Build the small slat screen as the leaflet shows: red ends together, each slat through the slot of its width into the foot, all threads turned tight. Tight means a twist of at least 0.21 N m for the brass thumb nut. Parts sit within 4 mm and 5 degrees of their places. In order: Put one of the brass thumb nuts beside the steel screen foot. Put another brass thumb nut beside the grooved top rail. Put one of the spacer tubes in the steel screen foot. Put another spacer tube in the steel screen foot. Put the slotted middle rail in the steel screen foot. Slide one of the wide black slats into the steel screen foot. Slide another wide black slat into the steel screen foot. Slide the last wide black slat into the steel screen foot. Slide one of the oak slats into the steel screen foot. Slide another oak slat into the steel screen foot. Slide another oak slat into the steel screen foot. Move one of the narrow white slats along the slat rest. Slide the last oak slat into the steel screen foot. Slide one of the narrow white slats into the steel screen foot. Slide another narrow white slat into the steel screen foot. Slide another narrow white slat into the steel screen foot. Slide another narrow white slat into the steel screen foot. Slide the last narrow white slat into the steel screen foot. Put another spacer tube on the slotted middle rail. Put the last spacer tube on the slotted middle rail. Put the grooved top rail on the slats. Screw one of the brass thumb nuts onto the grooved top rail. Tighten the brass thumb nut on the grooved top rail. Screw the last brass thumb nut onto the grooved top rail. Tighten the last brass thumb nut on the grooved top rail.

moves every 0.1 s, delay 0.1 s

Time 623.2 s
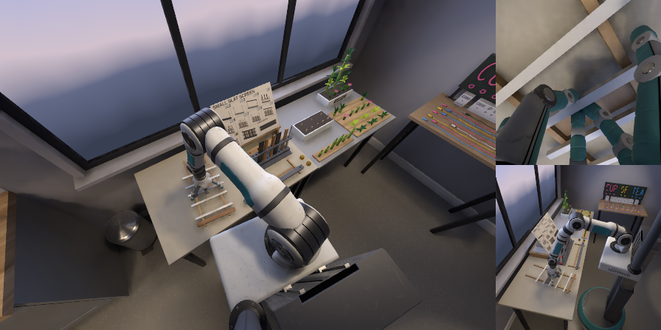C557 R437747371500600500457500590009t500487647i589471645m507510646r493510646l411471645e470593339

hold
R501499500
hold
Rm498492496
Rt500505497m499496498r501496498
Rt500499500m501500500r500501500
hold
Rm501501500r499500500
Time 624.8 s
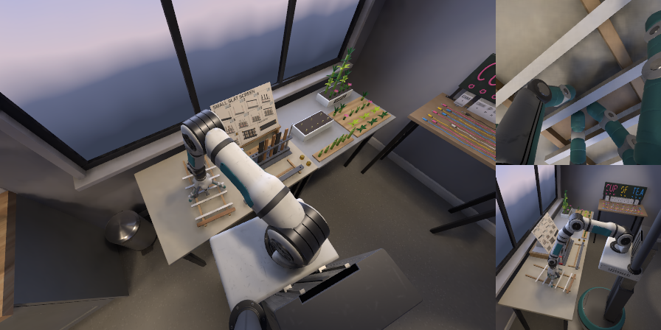C557 R437748371500600500457500590022t500481647i603467637m511515647r489515647l395466636e470594339

R501485500
R501477500i502499498l498499498
R501472496500502500500t500497500m502503500r498503500
R500470492500505500500t500493500m504506500r496506500
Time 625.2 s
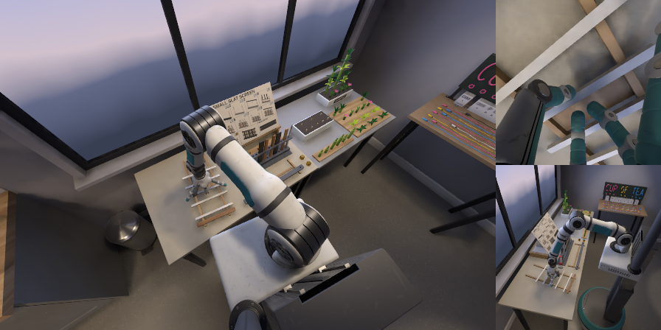C557 R437743371500600500457500590022t500481647i612464630m511515647r489515647l389464631e471589338

R499478486500510500500t500490500m506508500r495508500
R497490479500515500500t500489500m506509500r494509500
R497498474499518499500t500490500m506508500r494508500
R497499474499518500500t500494500r496506500
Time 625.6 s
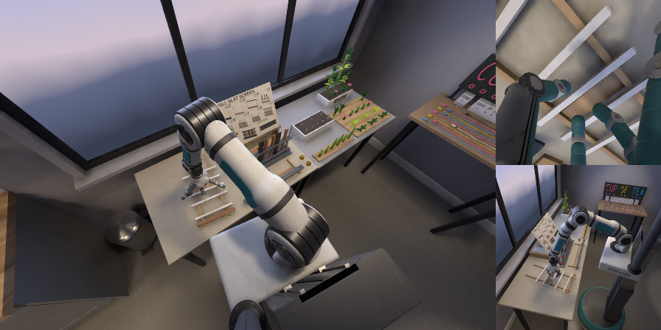C557 R436734366499600500468499595038t500473647i612464630m516521647r485521646l388463630e471580333

R497499475500518500500
R497499474500518500500
R497499474500519500500
R497499474500519500500
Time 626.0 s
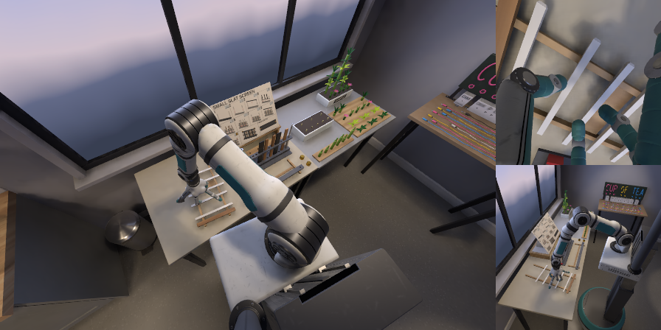C557 R434734355500600500496500600053t500465647i612464630m520528647r480528646l388463630e468578328

R497499474500518500500
R497500474500518501500
R497500474500518501500
R497499475500518500500
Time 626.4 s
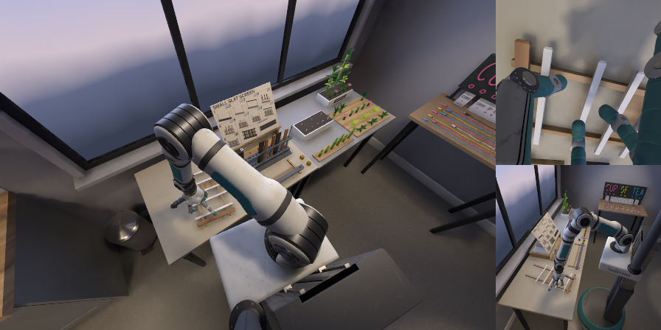C557 R432734342500600500528500596054t500465647i612464630m521528647r480528646l388463630e464576322

R497499475500518500500
R497499474500519500500
R497499474499519500500
R497498474499518501500
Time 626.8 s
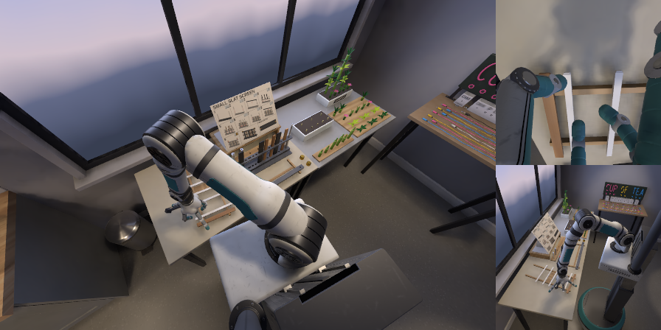C557 R431734331500600501554499584054t500465647i612464630m521528647r480528646l388463630e461575315

R497499475500518501500
R497501476500518500500
R498506481500518500500
R499513488500519500500
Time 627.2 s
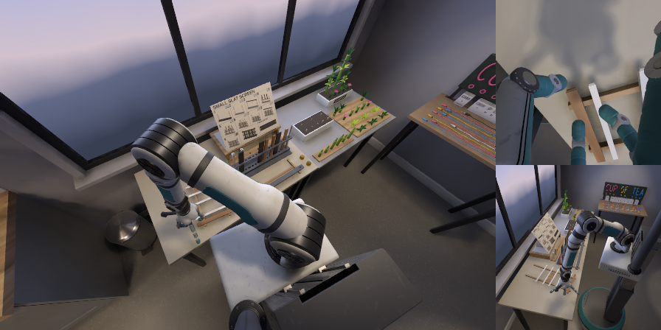C557 R429734321500600500573500568054t500465647i612464630m521528647r480528646l388463630e458574308

R500515494500516500500
R501513497500512500500
R501508499500507501500
hold
